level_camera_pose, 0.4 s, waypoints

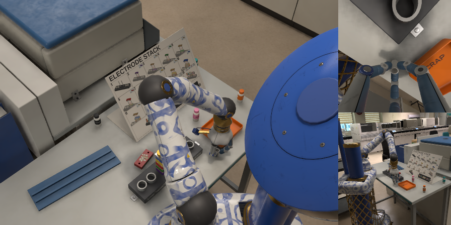R 189 1229 835, 0 100 -1, 55 1 84, 14, tips 0 -15 146, 13 7 147, -13 8 147. Base. Camera 2111, 0 77 64, 100 0 0
R547807459500600499555501584014t500500500i500500500m500500500 B500500500

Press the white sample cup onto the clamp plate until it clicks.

R547806459500600499555501584000t500507496i490494494m510494494
